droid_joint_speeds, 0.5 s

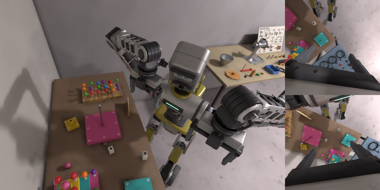R joints 158 26 -104 94 -28 104 -111, 266 -83 472, 0 0 -100, 0 100 0, 110. L joints 166 30 -130 79 147 -112 37, 345 209 506, 0 0 -100, 0 100 0, 110. Torso joints 365. Base. Camera 676 163 962, -60 -37 -71, -60 80 9

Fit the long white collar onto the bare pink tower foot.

[-0.32, 0.04, -0.27, 0.34, 0.11, -0.42, 0.28, 0.63, 0.00, 0.00, 0.00, 0.00, 0.00, 0.00, 0.00, 0.00, 0.000, 0.000, 0.000, 0.000]
